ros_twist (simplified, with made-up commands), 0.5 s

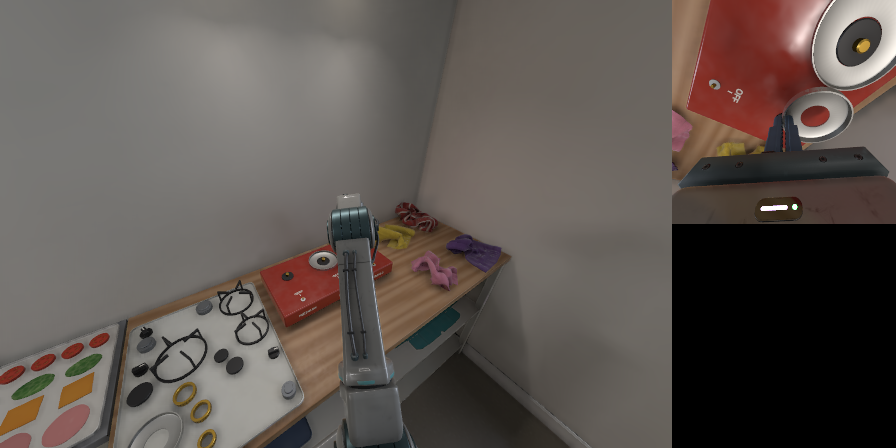R 658 -364 132, 18 -19 -97, 72 69 0, 4. Base. Camera 1 104 710, 74 -44 -51, -51 -86 0

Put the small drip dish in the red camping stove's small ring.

twist: {linear: {x: -0.006, y: -0.111, z: -0.033}, angular: {x: 0.01, y: 0.01, z: -0.06}}
gripper: {position: 0.000}
cmd_vel: {linear: {x: 0.000, y: 0.000}, angular: {z: 0.000}}
